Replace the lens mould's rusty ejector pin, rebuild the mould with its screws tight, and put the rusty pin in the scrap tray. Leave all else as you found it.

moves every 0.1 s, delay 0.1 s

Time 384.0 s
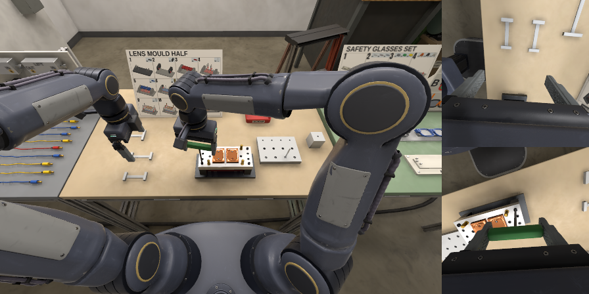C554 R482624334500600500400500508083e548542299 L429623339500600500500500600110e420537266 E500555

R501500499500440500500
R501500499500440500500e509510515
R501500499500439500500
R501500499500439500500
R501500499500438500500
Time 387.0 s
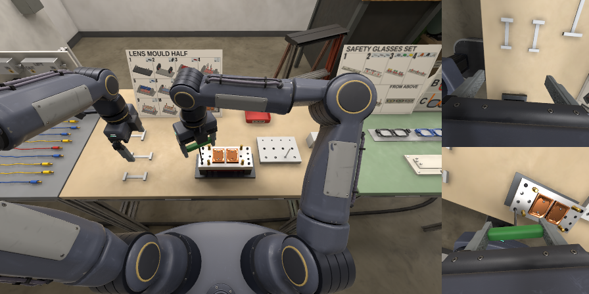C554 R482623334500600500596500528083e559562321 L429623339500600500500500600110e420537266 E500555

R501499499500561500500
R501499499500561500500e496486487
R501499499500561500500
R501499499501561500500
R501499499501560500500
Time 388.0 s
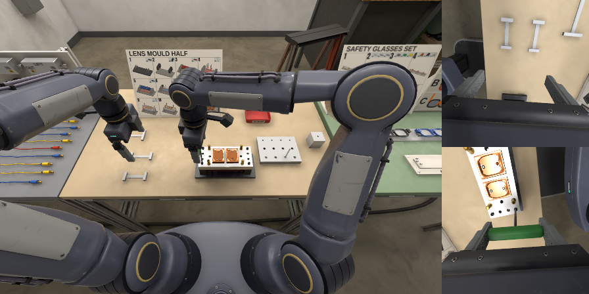C554 R482623334500600500466500406083e553547306 L429623339500600500500500600110e420537266 E500555

R500499498500560500500
R500499499500560500500e493493490
R501499499501560500500
R501499499501561500500
R501499498500560500500
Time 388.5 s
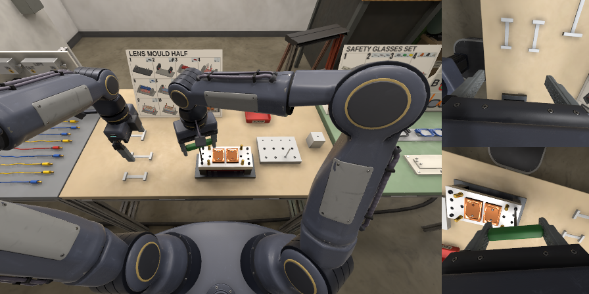C554 R482623334501600500401501487083e549543300 L429623339500600500500500600110e420537266 E500555

R500499499500560501500
R500499499500561500500
R500499499500562500500e492496490
R500500499501557500500
R501501499501538500500
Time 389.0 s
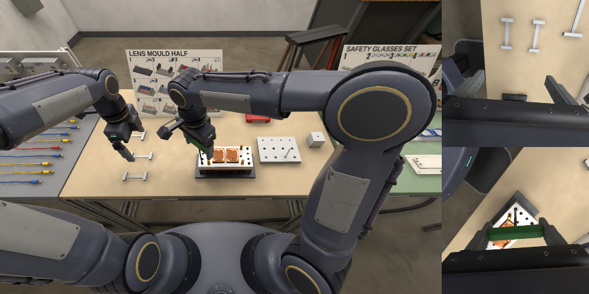C554 R482623334500600500441500581083e544540294 L429623339500600500500500600110e420537266 E500555

hold
R502501499500502500500
R501502499
R501503499
R501502499500496500500
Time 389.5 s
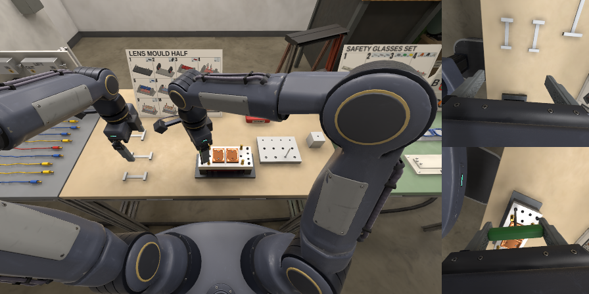C554 R482624334500600500452500588083e544540293 L429623339500600500500500600110e420537266 E500555

R501501499500477500500
R501500499499456500500
R501500499499444500500
R501500499500442500500
R502500498500441500500e510507514
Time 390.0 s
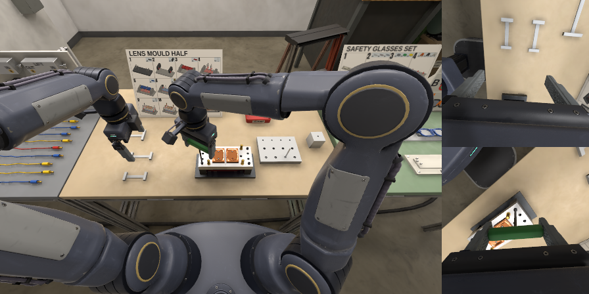C554 R482624334500600500405500532083e547541297 L429623339500600500500500600110e420537266 E500555

R502500499500442500500
R502500499499441500500
R501500499499442500500
R501500499500441499500
R501500499500440500500
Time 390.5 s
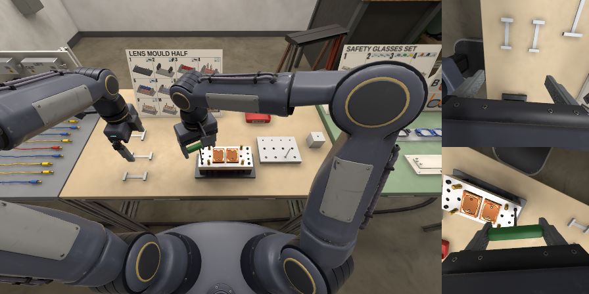C554 R482624334500600500425500434083e551545304 L429623339500600500500500600110e420537266 E500555

R501500499500442500500
R501500499500442500500e508512516
R501500499500442499500
R501500500499441500500
R501500499500441500500
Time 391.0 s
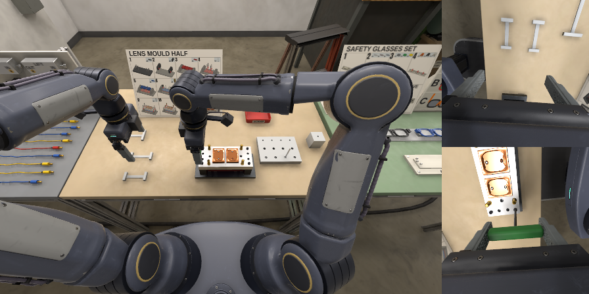C554 R482624334500600500508500400083e554549309 L429623339500600500500500600110e420537266 E500555

R501500499500440500500
R501500499500441500500e505515515
R501500499500442500500
R501500499500442500500
R501500499500442500500
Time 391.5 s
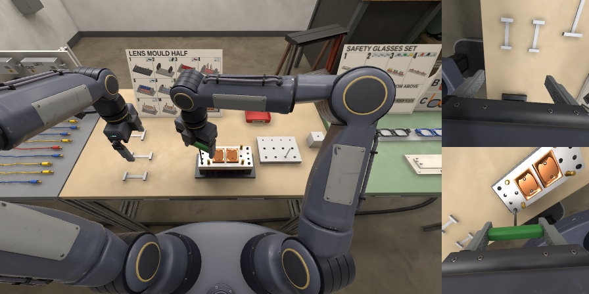C554 R482624334500600500595500469083e558557318 L429623339500600500500500600110e420537266 E500555

R500500499500442500500e503518516
R500500499500441500500
R501500499500441500500
R501499499500446500500
R501499498500465500500
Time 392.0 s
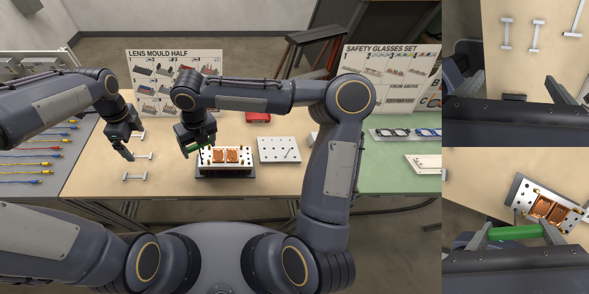C554 R482624334500600500576500565083e559565324 L429623339500600500500500600110e420537266 E500555

R500499499500486500500
hold
hold
R501490498500515500500e500496497
R501482498500532500500
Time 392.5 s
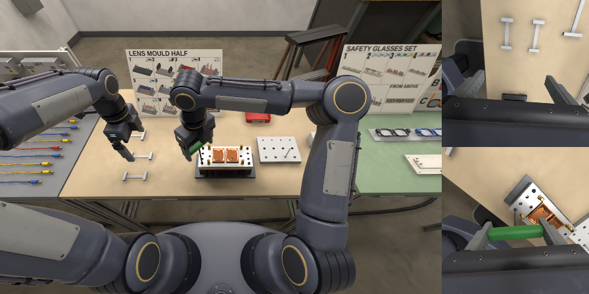C554 R482623334500600500572500569083e559566324 L429623339500600500500500600110e420537266 E500555

R503480499500546500500
R505484499500554500500
R510490499500559500500
R513494499500560500500e508482482
R516498499500560500500e510484481
